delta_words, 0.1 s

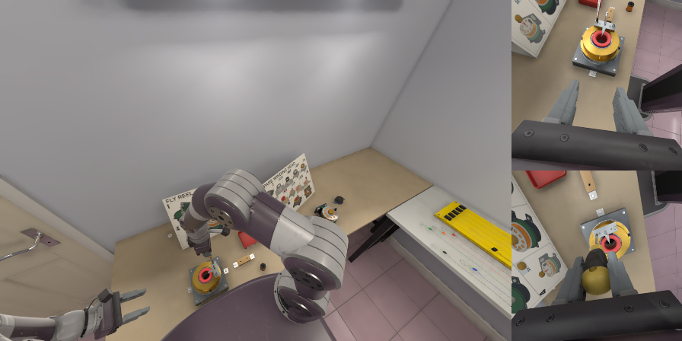R -190 687 275, -1 100 1, 28 1 -96, 32. L -391 739 116, 56 72 42, 56 5 -83, 50. Base. Camera 944, 0 69 73, 100 0 0

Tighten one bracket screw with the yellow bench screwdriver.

R down 4 near 2 cw 30 close 32 L right 0 B500500500
